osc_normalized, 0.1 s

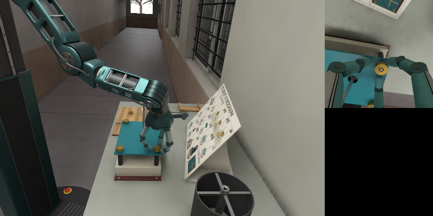R 538 61 133, 0 0 -100, 3 -100 0, 40, tips 0 -28 152, 24 14 153, -25 14 153. Base. Camera 720 -520 586, -26 86 -44, 95 32 6

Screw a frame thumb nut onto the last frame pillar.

[0.001, -0.004, 0.000, 0.000, 0.000, 0.000, 0.47, 0.000, 0.000, 0.000, 0.000, 0.000, 0.000, -0.012, 0.003, 0.001, 0.000, 0.000, 0.000]
